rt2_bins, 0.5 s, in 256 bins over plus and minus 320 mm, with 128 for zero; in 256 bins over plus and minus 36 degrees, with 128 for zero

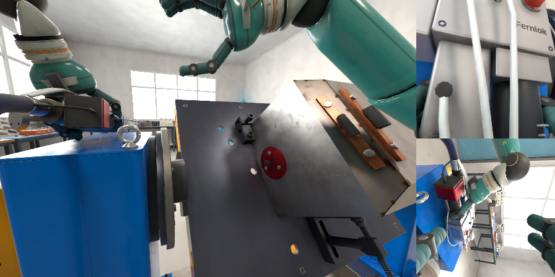R 479 -78 1229, 40 89 -23, 5 22 97, 92, tips 0 -54 146, 12 54 147, -12 56 146. L 605 109 1061, 49 -17 -85, 4 -97 22, 71, tips 0 51 144, 12 -40 146, -12 -35 145. Base. Head -20 8. Camera 196 -31 1084, 93 -34 -14, -34 -94 0

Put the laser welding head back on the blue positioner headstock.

0 128 128 128 128 128 128 68 128 128 128 128 128 128 128 128 128 128 128 123 129 129 128 141 128 128 128 128 128 128 128 128 128 128 128 128 128 128
